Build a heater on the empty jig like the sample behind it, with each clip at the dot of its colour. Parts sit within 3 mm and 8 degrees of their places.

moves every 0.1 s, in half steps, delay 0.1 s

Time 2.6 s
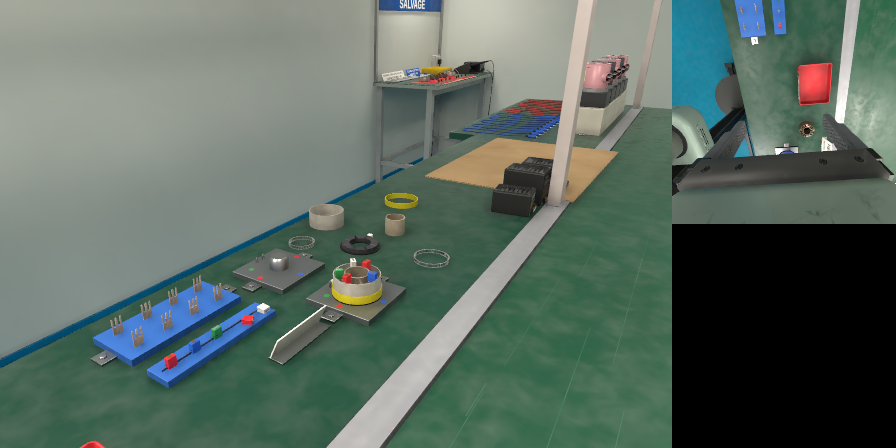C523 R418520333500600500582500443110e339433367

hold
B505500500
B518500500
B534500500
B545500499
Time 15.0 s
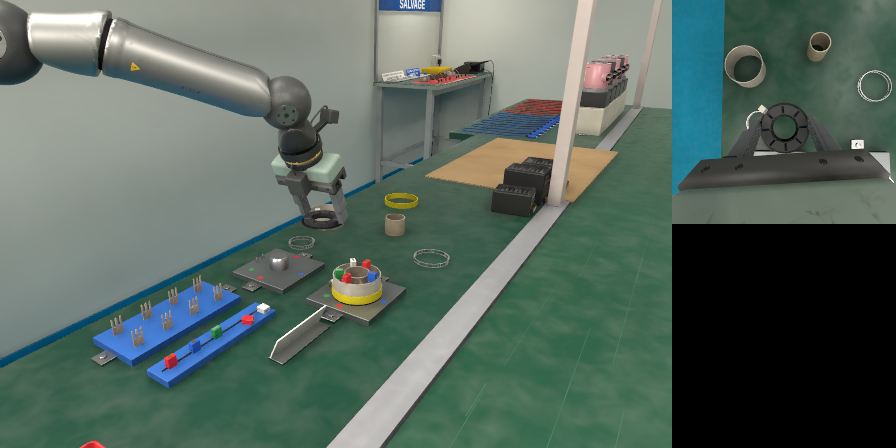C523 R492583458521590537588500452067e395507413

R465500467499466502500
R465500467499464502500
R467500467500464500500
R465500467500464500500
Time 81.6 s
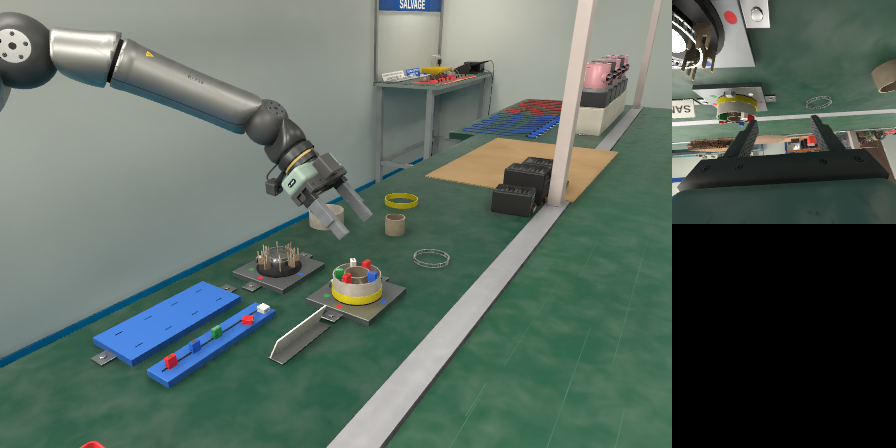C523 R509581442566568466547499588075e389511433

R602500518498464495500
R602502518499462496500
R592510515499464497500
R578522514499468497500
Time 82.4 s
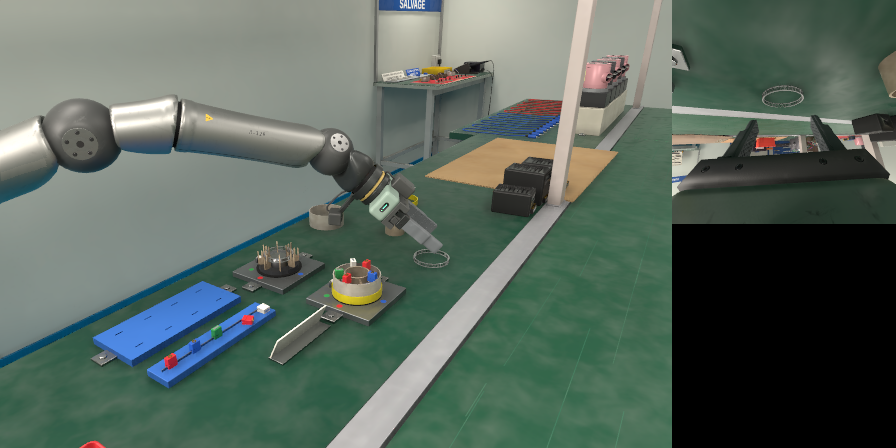C523 R541591447576565493509500600075e412538421

R499518502
hold
hold
R500512500
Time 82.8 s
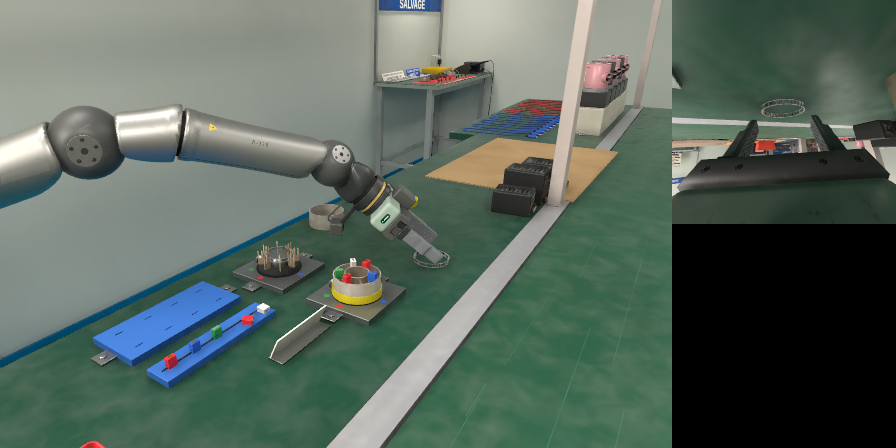C523 R541595448576564493509500600075e413540421

R500520500
R500516500
R500506500
hold
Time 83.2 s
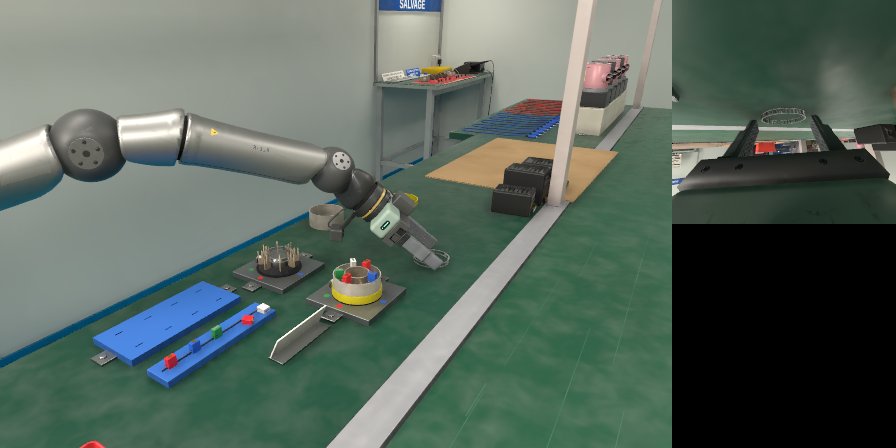C523 R541598448576564493509500600075e413541421

hold
R500500500500500500483
hold
hold
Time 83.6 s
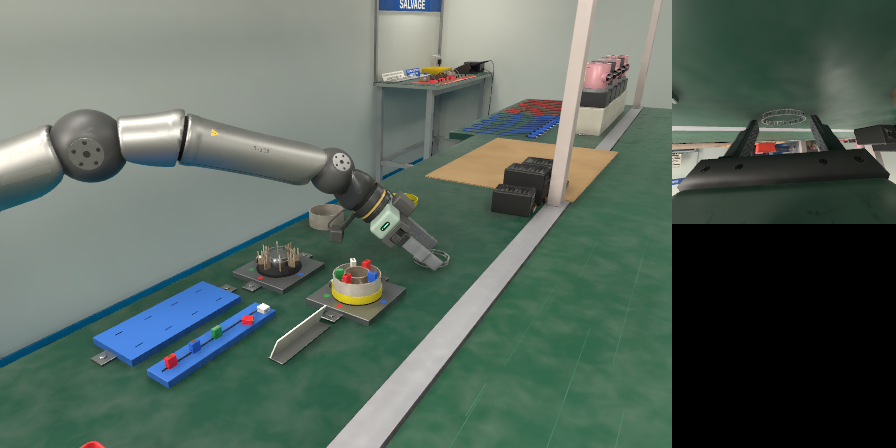C523 R541598448576564493509500600061e413541422

hold
hold
R500498500500500500497
hold
R500500500
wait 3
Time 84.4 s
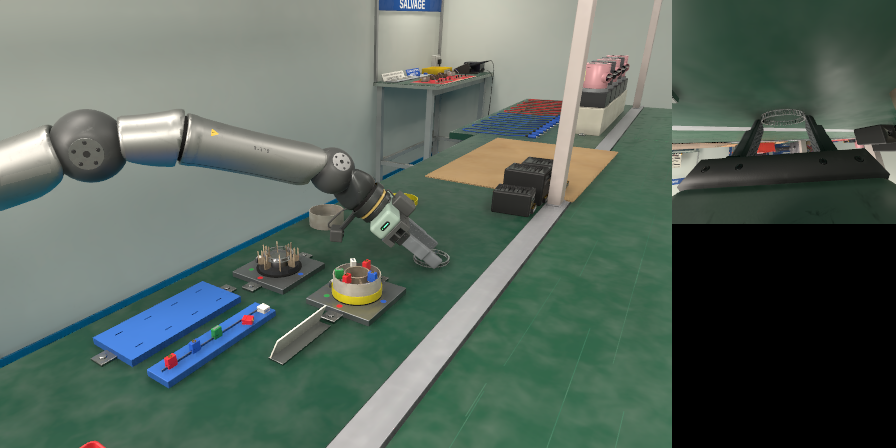C523 R541598448576564493509500600061e413541422

R500482500
R498462499
R490440499
R474432495
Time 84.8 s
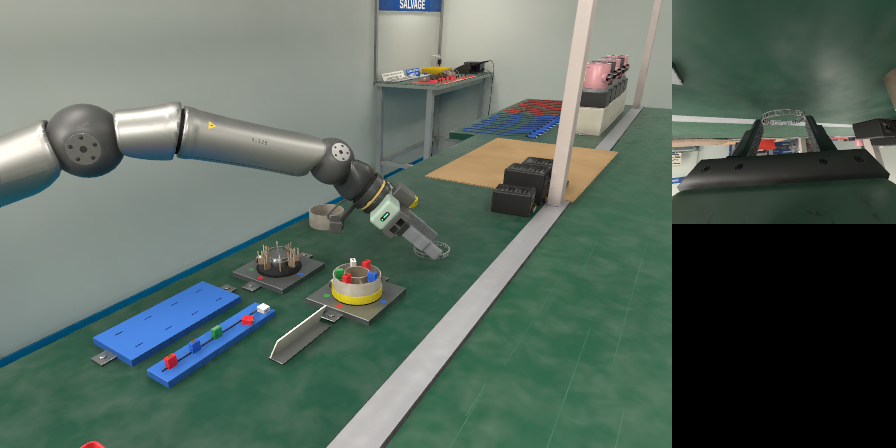C523 R541592447576564493509500600061e412539421

R445446494500504500500
R417474488500506500500
R403492486500506500500
R401498481500506500500
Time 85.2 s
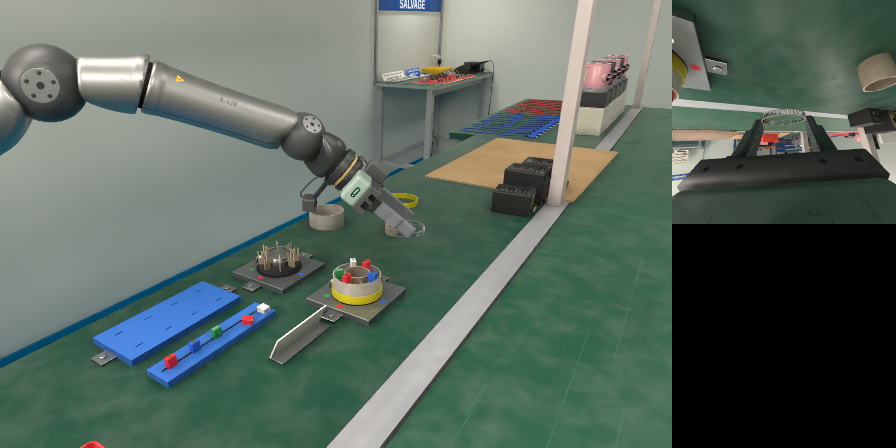C523 R527583446576564491511500599061e403520422

R400502483499506502500
R400502483499508502500
R402500483500508500500
R401502485500506500500
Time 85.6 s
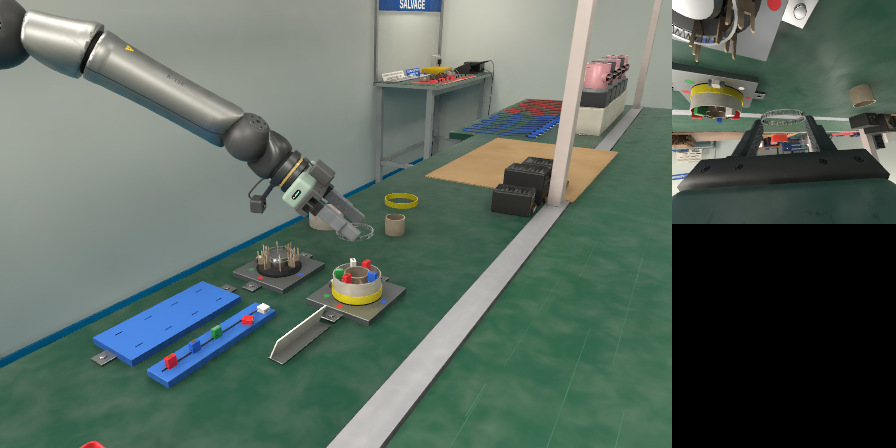C523 R505583442576564488516500599061e385504428

R404502484499506502500
R407502487497506501500
R420502487497506501500
R433504492e444486521
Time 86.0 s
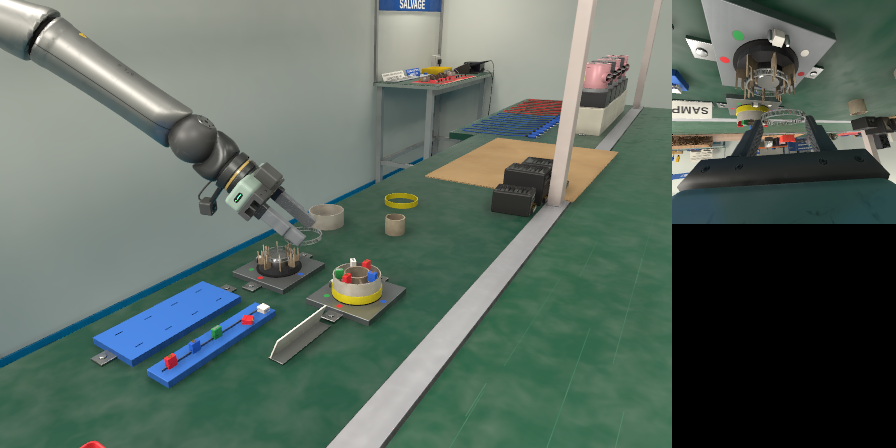C523 R484583439575564485520500598061e368495434

R460512493500504500500e464500526
R479518499
R494514498
R497504501
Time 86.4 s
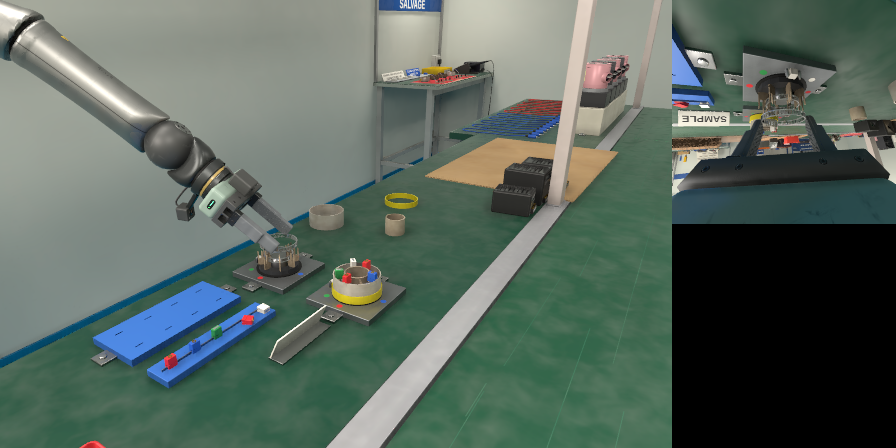C523 R476585438575564483522499597061e359494439

hold
hold
R500510500499500502500
R500520500
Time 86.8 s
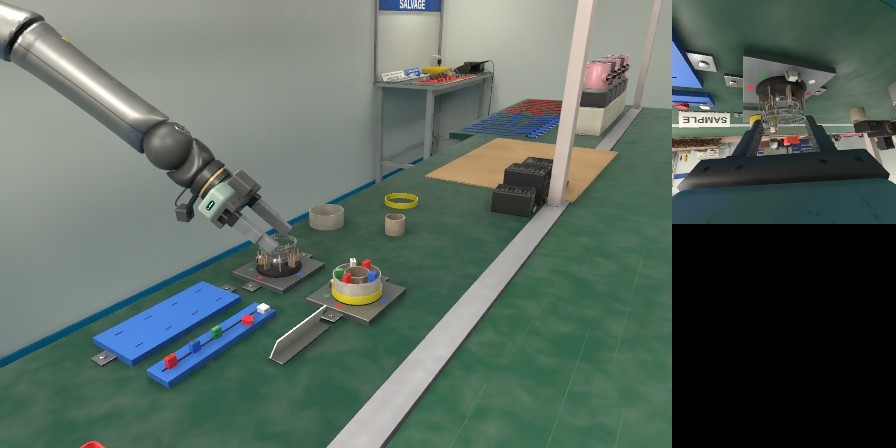C523 R475586438575564483522500597061e359494440

R500524500
R499518502
R500510500
hold
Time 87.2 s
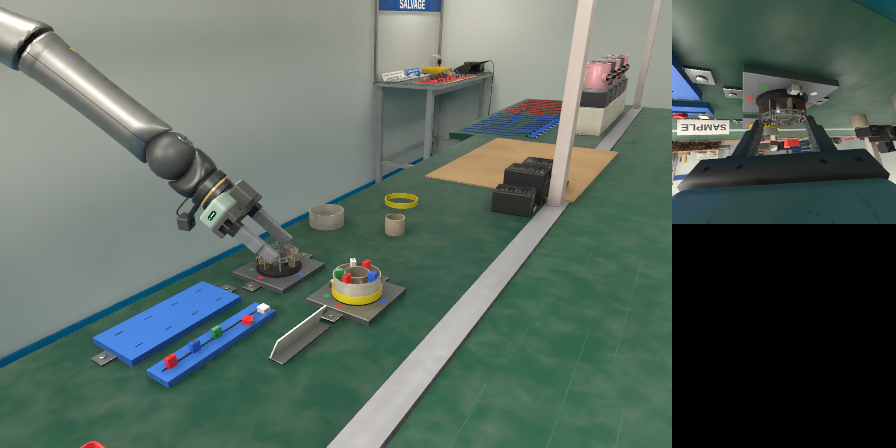C523 R475590438574565483522500597061e360497444

hold
hold
R500500500500500500508
hold
hold
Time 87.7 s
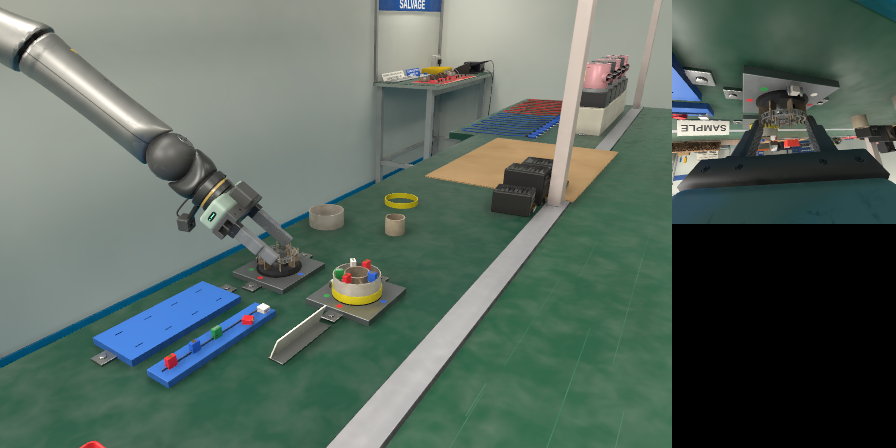C523 R475590438574565483522500597068e360497444

hold
R500492500
R500478500
R507466504
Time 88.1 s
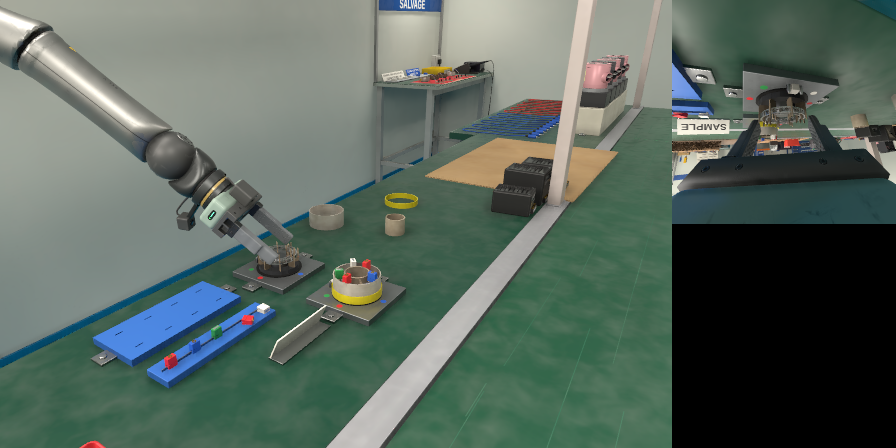C523 R475589438574565483522500597069e360497443

R516460514500498500500
R536468529499494502500
R562484549499490502500
R577498558501488504484
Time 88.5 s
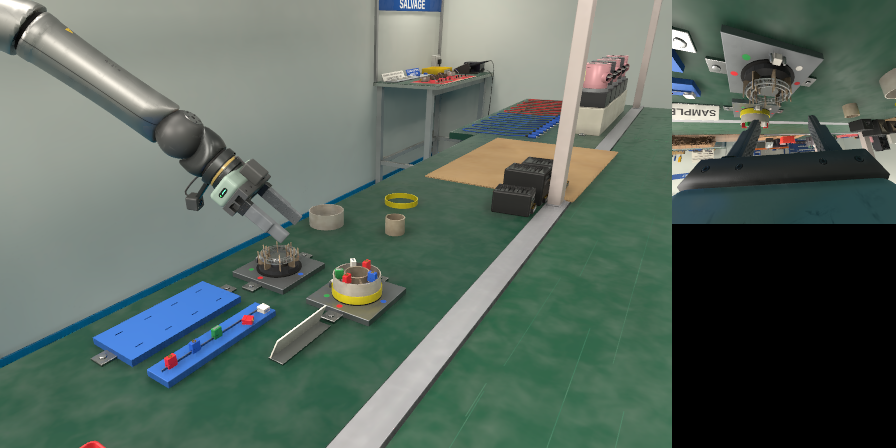C523 R482582443574565485519500598069e363493434

R580502563501488504500
R582500564501488503500
R580502568501488503500
R580500563501488503500
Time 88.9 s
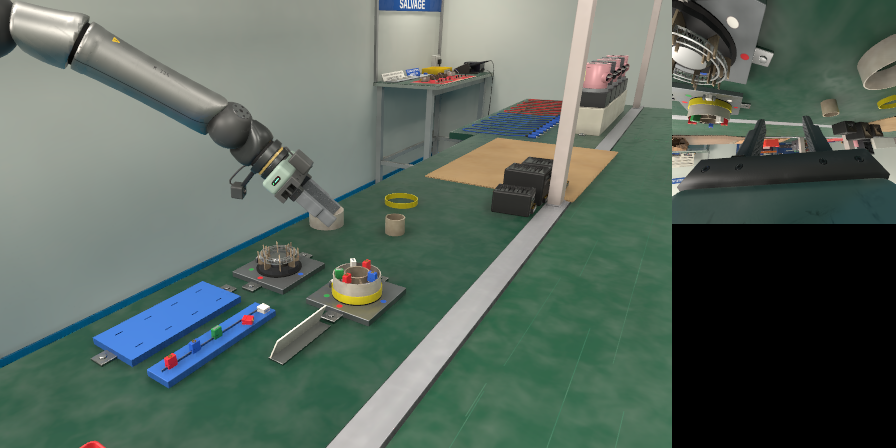C523 R499582457573568492511501599053e379501431

R582502564501486503500
R581502566501486503500
R579502565501488503500
R571508558501490503500
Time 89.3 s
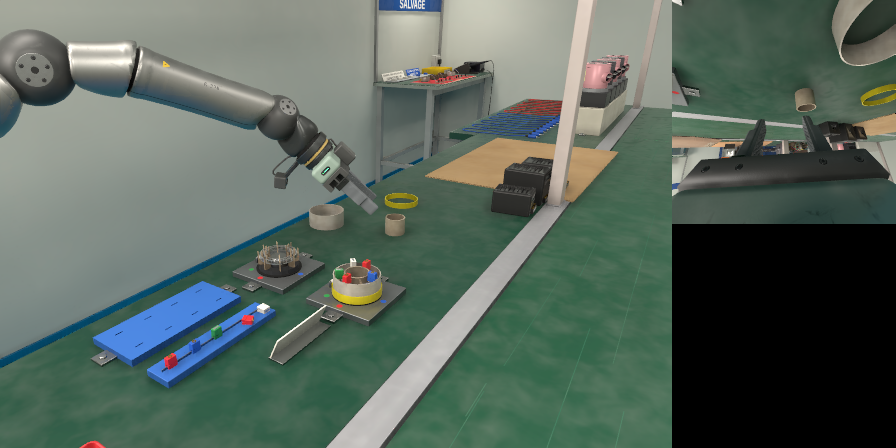C523 R517582471572570499501500600053e396516429

R557522545499490502500
R536528529
R518528515
R506522506501498498500
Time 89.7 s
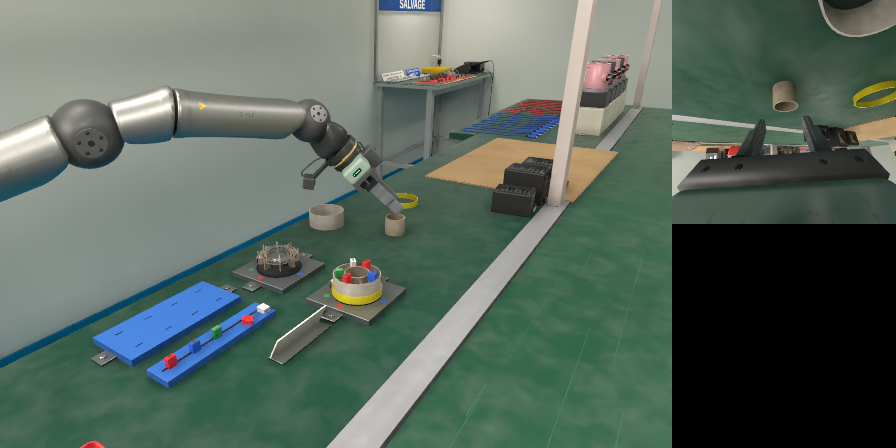C523 R528586479570571502496500600053e408539432

hold
R502502501
hold
hold
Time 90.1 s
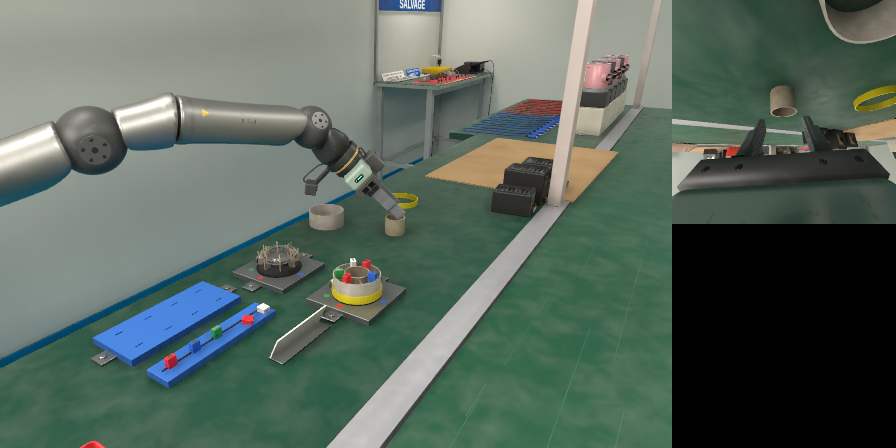C523 R529588479571571503495500600053e408542433

R499512502
R499522502
R499520502
R500508500
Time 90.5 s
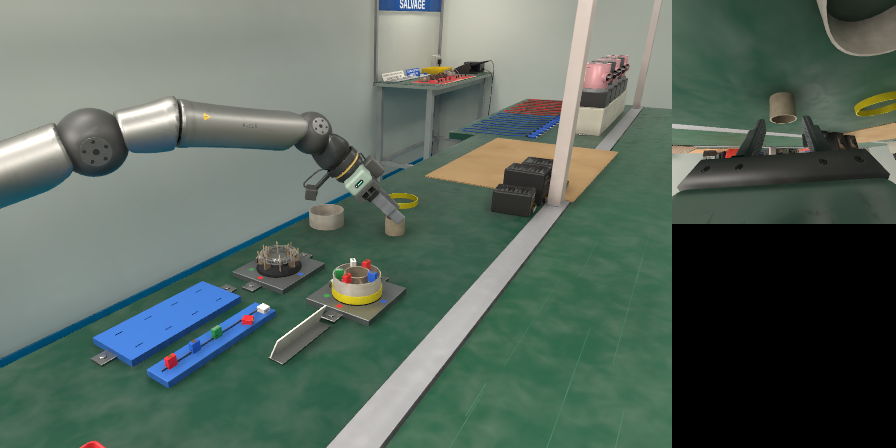C523 R528591479571571503495500600053e408543433

hold
hold
R500500500500500500483
hold
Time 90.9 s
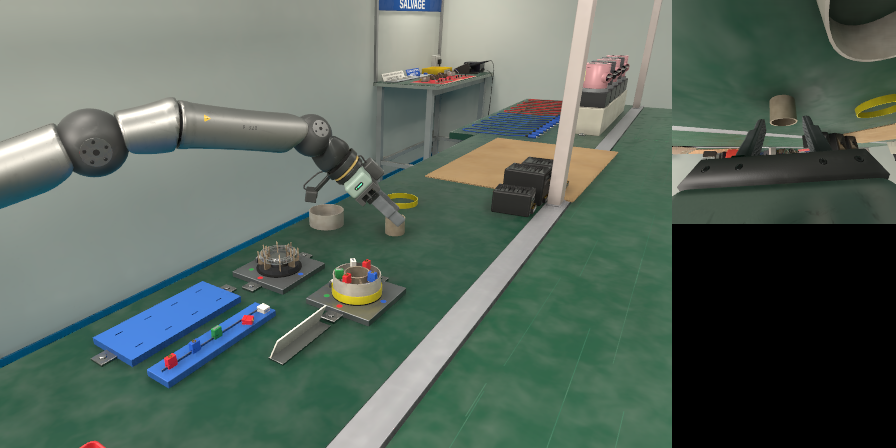C523 R528592479571571503495500600053e408543433

hold
hold
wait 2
R500486500
R499474502
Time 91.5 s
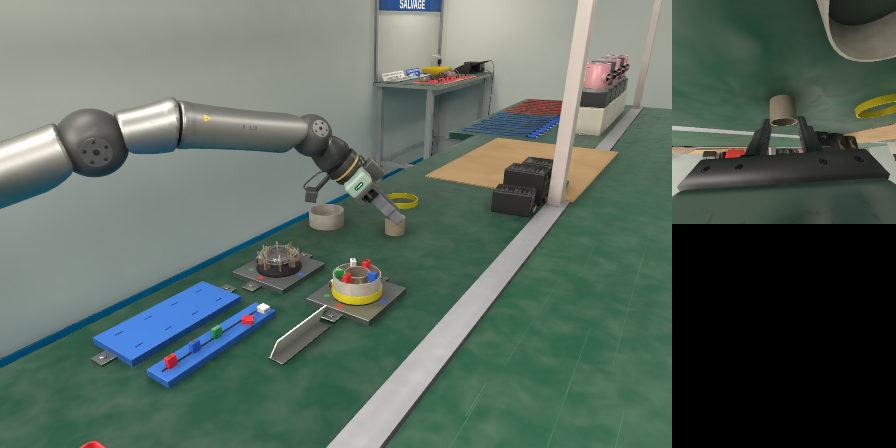C523 R528592479571571503495500600037e408543433

R500468517502496494500
R503472535504490489500
R505480554505484480500
R503490571507480475500
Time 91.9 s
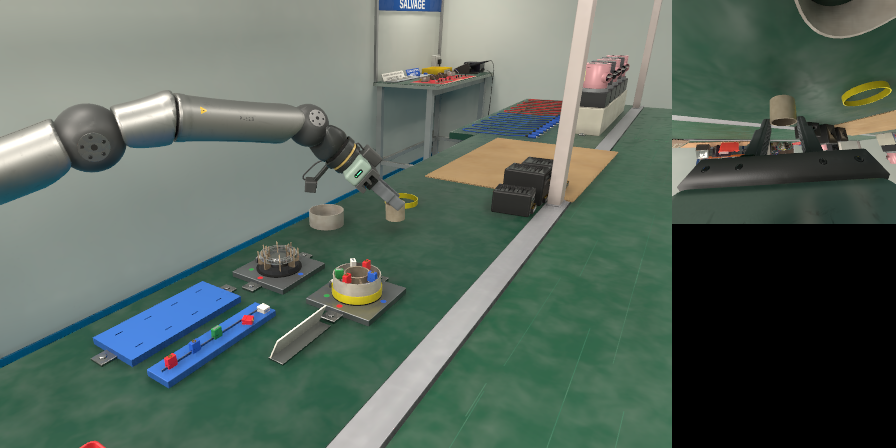C523 R529585485575566508490499600037e407541434

R502494581507478473500
R505492578508480471500
R505494578508478471500
R502494579507478473500
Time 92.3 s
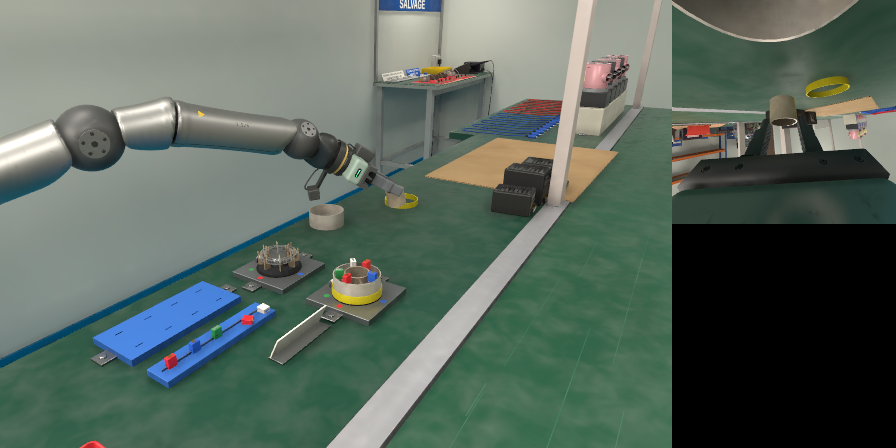C523 R530584502584548524474498597037e405542439

R502494575507480473500
R499498570507480475500
R500508549505486485500
R500518523503494492500
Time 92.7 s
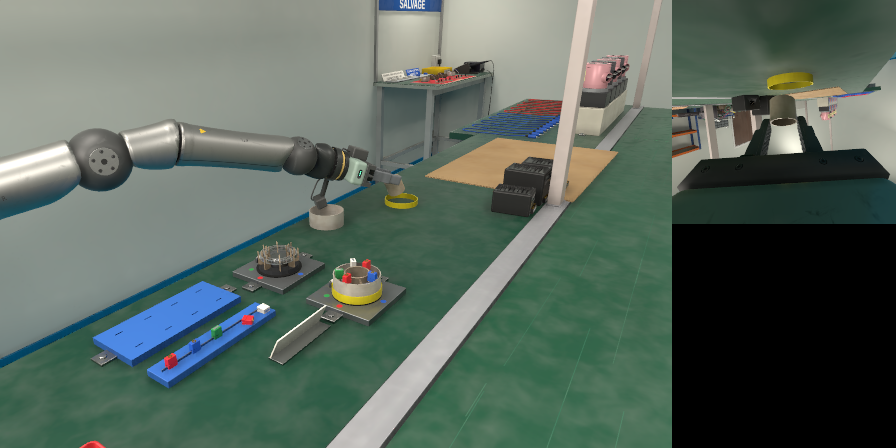C523 R530583518587531539459500591037e403552446

R501514509501498496500
R499504504501498498500
hold
R500498500
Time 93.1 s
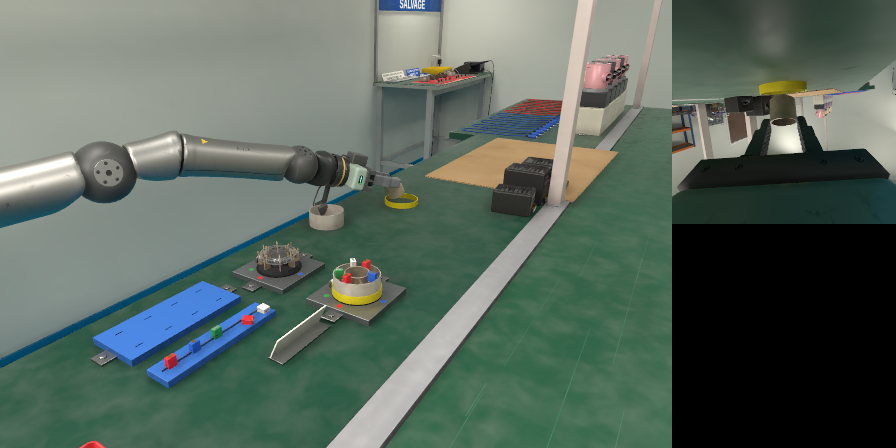C523 R530586520587528541457500590037e404558447

hold
hold
R500506500
R502512501
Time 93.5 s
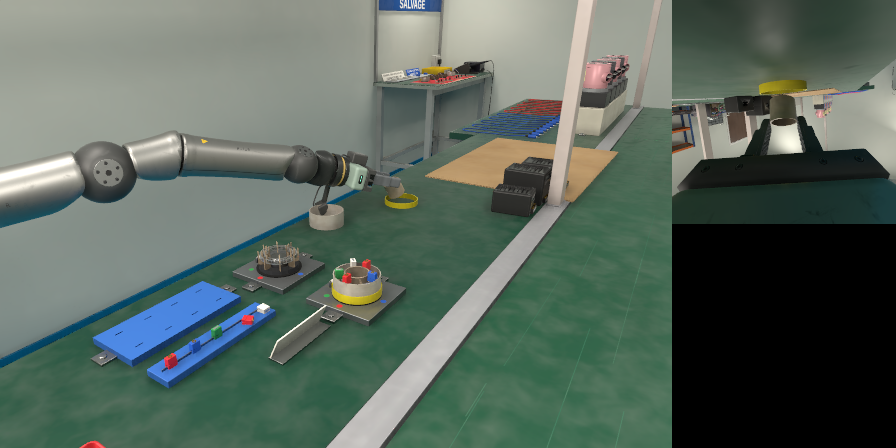C523 R530586520587528541457500591037e404558447

R501514503
R501514498
R496508492497502503500
R493502485495506509500
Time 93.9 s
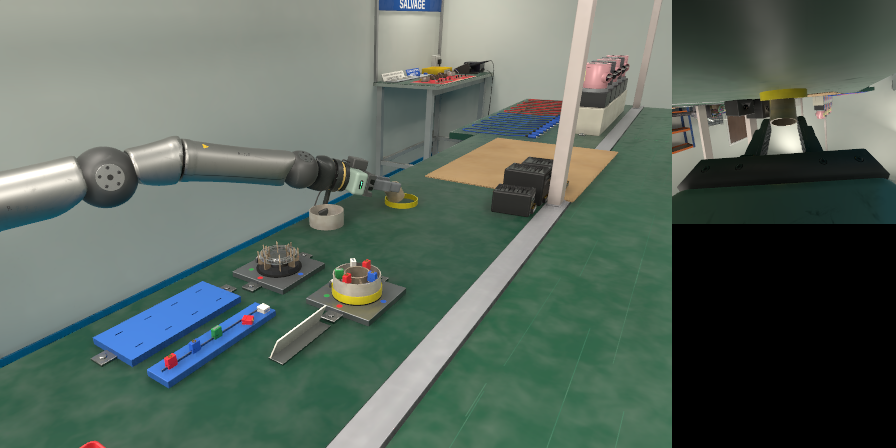C523 R530589519587529541458500591037e404560447

R488500479493506514500
R486502474492506518500
R485502465492510523500
R482504460490512528500
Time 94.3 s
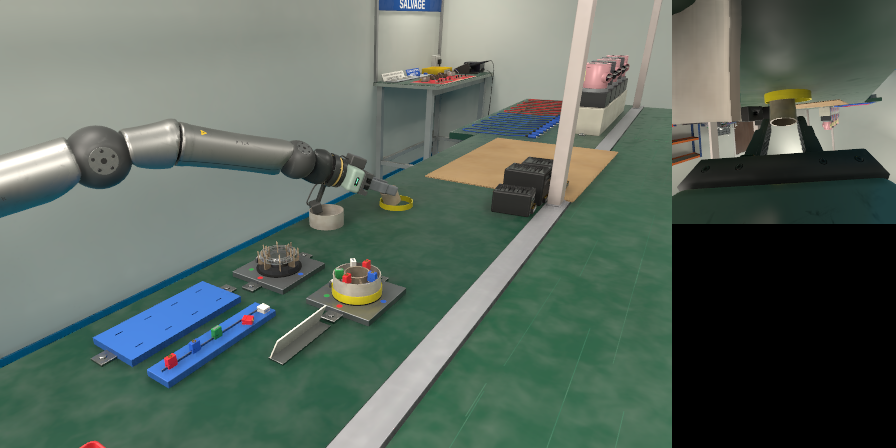C523 R528589514585541534462500593037e404551445

R480504459487512532500
R478504459487510532500
R478506461490510530500
R478506461492512529500
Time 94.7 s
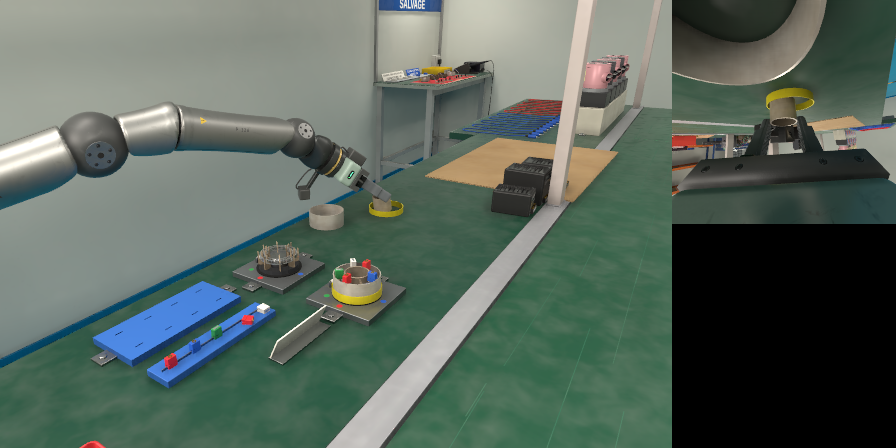C523 R523590505575562523471501596037e405545440

R479506468495510520500
R484500473497508508500
R488498485
R495500496500502500500
